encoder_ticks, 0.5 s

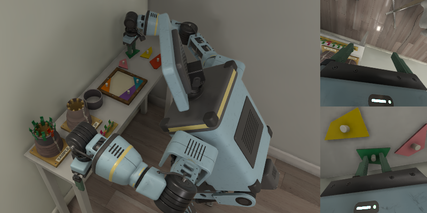R joints 129 48 -87 64 89 -95 22, 640 -423 22, 0 0 -100, 10 100 0, 32. L joints 51 133 3 99 135 -99 9, 370 470 281, 0 0 -100, 0 100 0, 110. Torso joints 237. Base. Camera 5 883 1267, 20 -61 -77, -93 -37 5
3521,2597,1060,2781,3065,968,2295,32,2623,3557,2081,3178,3580,922,2150,110,237,0,0,2048

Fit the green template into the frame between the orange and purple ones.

3518,2597,1061,2781,3064,970,2294,0,2623,3557,2081,3178,3580,922,2150,110,237,0,0,2048
